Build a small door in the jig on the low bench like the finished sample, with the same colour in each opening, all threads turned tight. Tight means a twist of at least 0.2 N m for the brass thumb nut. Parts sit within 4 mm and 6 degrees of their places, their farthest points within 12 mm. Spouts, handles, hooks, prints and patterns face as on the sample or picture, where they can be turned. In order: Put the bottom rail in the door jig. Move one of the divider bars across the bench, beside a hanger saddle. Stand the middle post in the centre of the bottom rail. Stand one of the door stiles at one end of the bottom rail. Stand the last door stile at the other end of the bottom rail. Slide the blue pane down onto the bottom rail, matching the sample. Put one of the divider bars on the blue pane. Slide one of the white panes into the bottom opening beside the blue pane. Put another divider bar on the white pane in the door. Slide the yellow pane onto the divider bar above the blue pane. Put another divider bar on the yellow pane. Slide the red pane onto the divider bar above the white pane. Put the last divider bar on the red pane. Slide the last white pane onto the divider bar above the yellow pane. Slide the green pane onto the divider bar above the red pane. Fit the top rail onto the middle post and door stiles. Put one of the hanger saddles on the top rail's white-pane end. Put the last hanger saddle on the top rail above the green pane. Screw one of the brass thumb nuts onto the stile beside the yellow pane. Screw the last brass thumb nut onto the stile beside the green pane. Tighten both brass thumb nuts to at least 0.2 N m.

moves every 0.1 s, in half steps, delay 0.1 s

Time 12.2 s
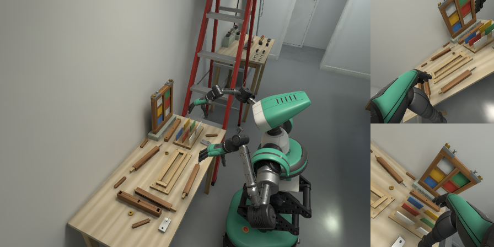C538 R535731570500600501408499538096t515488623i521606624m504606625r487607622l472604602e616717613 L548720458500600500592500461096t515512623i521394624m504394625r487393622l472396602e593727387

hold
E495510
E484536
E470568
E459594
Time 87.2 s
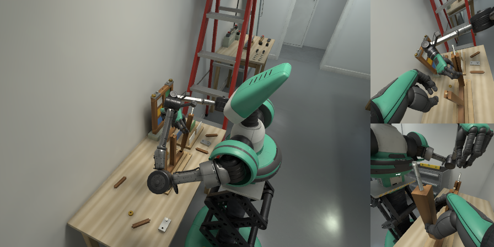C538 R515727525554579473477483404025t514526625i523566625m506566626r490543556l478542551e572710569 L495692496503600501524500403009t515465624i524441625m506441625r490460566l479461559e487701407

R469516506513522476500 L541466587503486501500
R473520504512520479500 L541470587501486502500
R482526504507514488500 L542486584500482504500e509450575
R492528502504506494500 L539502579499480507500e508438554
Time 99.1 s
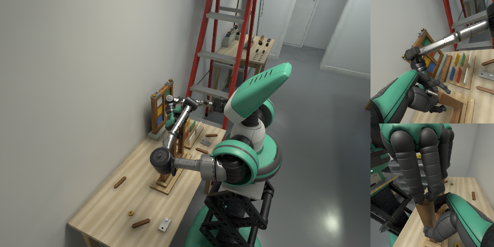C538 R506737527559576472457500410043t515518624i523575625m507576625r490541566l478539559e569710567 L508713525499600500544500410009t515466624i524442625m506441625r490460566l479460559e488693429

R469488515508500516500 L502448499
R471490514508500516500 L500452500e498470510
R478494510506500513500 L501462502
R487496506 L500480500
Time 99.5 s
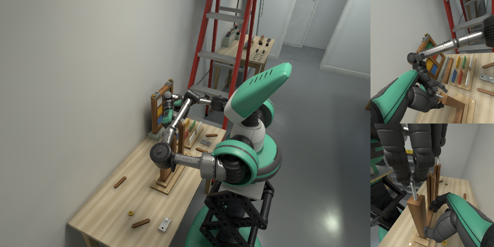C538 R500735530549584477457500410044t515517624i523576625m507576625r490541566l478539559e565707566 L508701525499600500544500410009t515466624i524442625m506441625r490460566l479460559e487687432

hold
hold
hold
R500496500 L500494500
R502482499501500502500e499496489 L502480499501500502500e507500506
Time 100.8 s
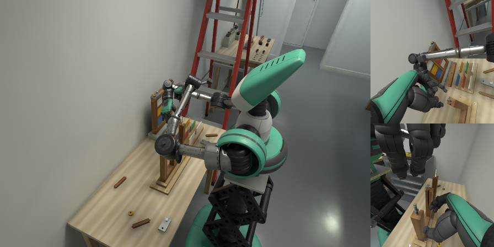C538 R499716531548585477457500410044t515517624i523576625m507576625r490541566l478539559e564697558 L508682525498600500544501410009t515466624i524442625m506441625r490460566l479460559e493678435

Re497492484 L500494500e510504502
R502502499499500498500 L500504500499500498500
hold
L498498501
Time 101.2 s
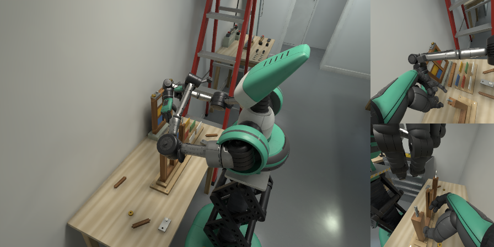C538 R499716530549584477457500410044t515517624i523576625m507576625r490541566l478539559e563695554 L508681525499600500544500410009t515466624i524442625m506441625r490460566l479460559e495678435

hold
R501500502503502501500t500505500i500495500m500496500 L494500492501498502500t500505500i500494500m500495500e494496487
R502506504505510502500t500511500i500490500m500490500e517498516 L479508479503496501500t500510500i500489500m500489500e487498468
R502516508507520501500t500512500i500489500m500489500e532498529 L460520466503492501500e485510450
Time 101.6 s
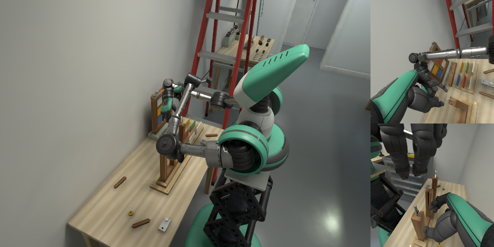C538 R499716531547585477454501411035t515522624i523572625m507573625r490541566l478539559e565695556 L506682523499600501545501411018t515470624i524437625m506437625r490460566l479460559e494678432

R502524513510526502500t500501500i500499500m500498500e540504532 L443530454504490500500
R503528516512530503500t500506498i500497499m499498499r500500499l501501499 L431540448504488500500
R503530516514534502500t500502500i500497500m500497500r500499500l501500500 L427546448503488501500
R504532518514534502500t500503500i500496500 L427550453503486501500
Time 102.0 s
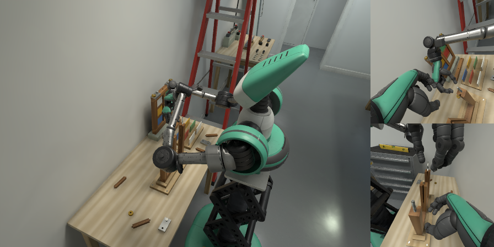C538 R499721534542587475438507422024t515528623i523567625m506568624r490541566l479539559e571696561 L494689514498600503552504414030t515475624i524431625m506430625r490460566l479460559e492682421

R505534520512534503500t500501501i500497501 L428556459503486501500
R506534522512534503500t500502500i500499500m500499500 L427562464503488501500
R506536522513534505500t501510498i499495499m499496499r500501498l500501498 L427566468503488501500
R507538523513534505500t499500500i500499500m499500500r500501500l500501500 L431568471503488501500
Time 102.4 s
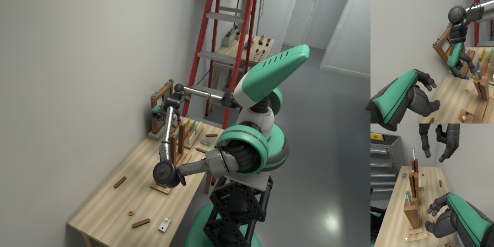C538 R500730539532591474418513444016t515532624i523562625m506563625r490540566l479539559e585700565 L476704504497600505560506421030t515476624i524431625m506430625r490460566l479460559e495690404

R507538523512534503500t500506498i500496499m500497499r500501499l500500499 L433570474503486501500
R508540525514534502500t499496501i501502501m500501501r500500501l500500501 L433572476500486500500
R508542525515534504500t500497501 L434574478500488500500l500501500
R508542527513534505500m500501501l500500501 L436576482501488502500e510512484
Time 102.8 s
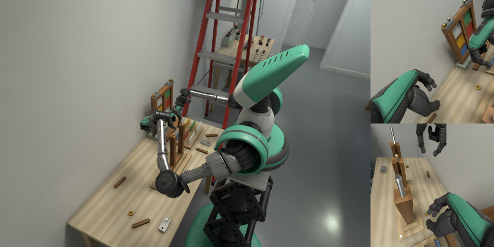C538 R501738544524594476408515465013t515534623i524561625m506562625r490540566l479539559e592702566 L463717499497600505567506426030t515476624i524431625m506430625r490460566l479460559e497693399

R509542529513532505500i500501500 L438578481501488502500
R509542529513532505500 L438578481501488502500
R507540530514534507500 L440580482500488500500
R508540531514534507500 L442580481500486500500
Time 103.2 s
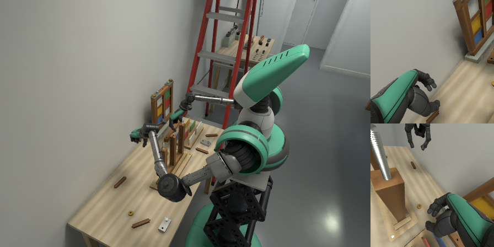C538 R502747550515597481401513490017t515531624i524563626m506563625r490540566l479539559e601703567 L449735495496600505573506432030t515476624i524431625m506430625r490460566l479461559e499696397

R507538534516534506500 L444580480500486500500
R507536534516532506500 L446582479498486501500
R506534535516532506500 L447582476498486501500
R506532537514532507500 L450582473497486499500
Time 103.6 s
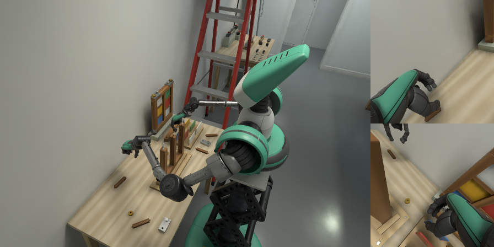C538 R503756558507599489402508516017t515531624i524563625m506563625r490540566l479539559e608705566 L437753490496600504580505440030t515476624i524431625m506430625r490460566l479461559e501700400

R505530538516530506500 L451582468497488499500
R503524539516526506500 L455580461497490499500
R502518532513520505500 L463574455496492497500
R501510522508512503500 L470562455496496497500
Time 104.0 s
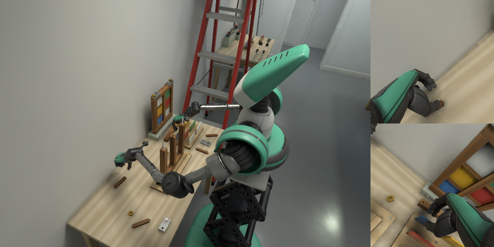C538 R504762566500600499407501537017t515531624i524563625m506563625r490540566l479539559e611707564 L427770482498600501585502447030t515476624i524431625m506430625r490460566l479461559e503703406

R500504509503506501500 L479546461
L487526473497500499500
L497510488
hold
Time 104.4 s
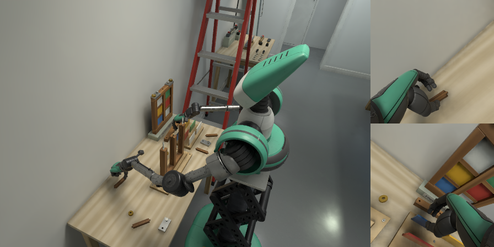C538 R504763568500600501409499541017t515531624i524563625m506563625r490540566l479539559e611708563 L423779474499600499585500447030t515476624i524431625m506430625r490460566l479461559e503704408

hold
hold
L500500500
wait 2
R500512500 L499514498
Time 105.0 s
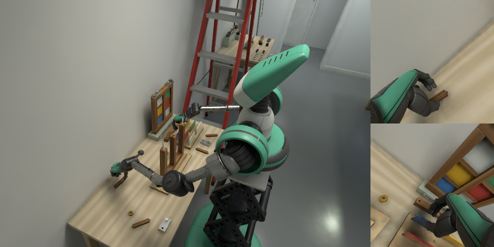C538 R504762568500600501409499541017t515531624i524563625m506563625r490540566l479539559e611708563 L423779474499600499585500447030t515476624i524431625m506430625r490460566l479461559e503704408

R500526500 L499532498501500502500
R499534498501500497500 L499538498
R499534498 L500534500t500497500i500503500m500502500
R499530498 L500520500t500495500i500505500m500504500
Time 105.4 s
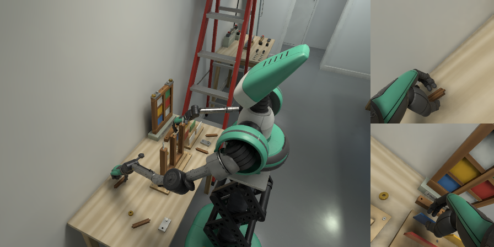C538 R504769568501600501409500541017t515531624i524563625m506563625r490540566l479539559e610710561 L423786474499600499585501447029t515475624i524431625m506431625r490460566l479461559e504705413

R500524500 L500506500t500495500m500504500
R500514500 L499502498500500500500t500495500i499505500m500505500
Lt500494500i499505500m500505500
Li500505500
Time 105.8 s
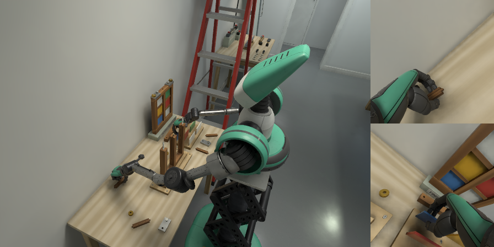C538 R504773568501600501409500541017t515531624i524563625m506563625r490540566l479539559e610711560 L423787474499600499585501447021t515472625i524437625m506436625r490460566l479461559e504705414

Rt500503500i500497500m500497500 Lt500494500i500505500m500505500
Rt500505500i500495500m500495500 L499504498t500493499i500505500m500505500
Rt500505500i500494500m500495500 Lt500498499i500500499
Rt500505500i500494500m500495500 Lt501492498i499503499m500501499
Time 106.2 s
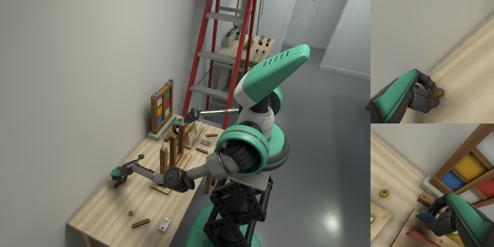C538 R504772568501600502409500541009t515535624i524558626m506559625r490540566l479539559e610712560 L423787474499600499585501447015t515471625i524441626m506440626r490460566l479461559e504705414

Rt500504500i500494500m500495500 Lt501484495i499506497m500504497r500500498l500499498
Rt500504500i500494500m500495500 Lt502477493i498510497m500507496r500500497l501500497
Rt500499500i500497500m500495500 Lt502477492m500509496l501499497
Rt501507497i499496498m500497498r500500499 Li498510497r500500497l501499497
